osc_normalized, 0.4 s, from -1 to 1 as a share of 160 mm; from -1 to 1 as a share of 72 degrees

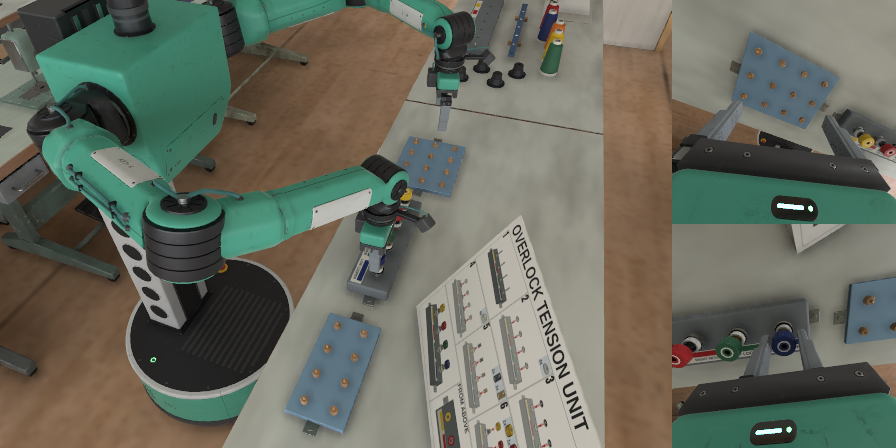R 611 -97 80, 0 -1 -100, 5 -100 1, 35. L 627 346 169, 0 0 -100, 27 -96 0, 110. Base. Camera 799 -753 848, -28 66 -70, 93 37 -2

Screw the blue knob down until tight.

[-0.002, -0.002, -0.002, -0.003, 0.003, 0.562, 0.36, 0.000, 0.000, 0.000, 0.000, 0.000, 0.000, -0.99, 0.000, 0.000, 0.000]
